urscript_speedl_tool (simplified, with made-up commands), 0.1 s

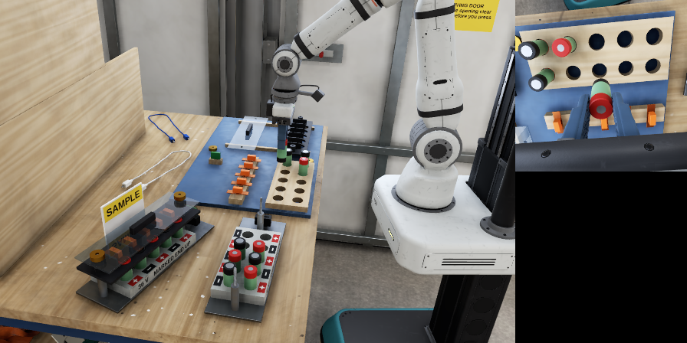R 80 521 1155, 0 100 1, -18 1 -98, 25. Camera 667, 1 47 88, 100 -2 0

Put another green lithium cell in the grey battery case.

speedl(in_tool([-0.022, 0.233, -0.039, 0.00, 0.00, 0.00]), a=5)
rq_move(255)
